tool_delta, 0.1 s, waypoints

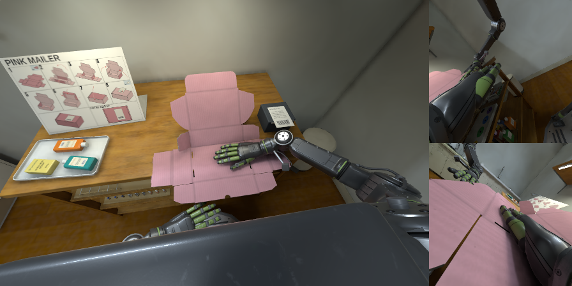R 90 610 283, -45 89 -7, -88 -45 -13, 31, tips 57 104 73, 26 145 96, 4 155 100, -18 146 96, -40 123 85. L -55 644 47, 49 84 23, -77 54 -34, 30, tips 56 -104 75, 27 -144 97, 4 -153 102, -17 -145 97, -39 -123 85. Base. Head -9 57. Camera 1353, 0 84 54, 100 0 0

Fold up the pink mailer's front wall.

R501495508501500500498t498500501i501499502m501498503r500498502l500499501 L487479491498500499501t500500499i500500500m500500500r500500500l500499500 B500500500 E504499
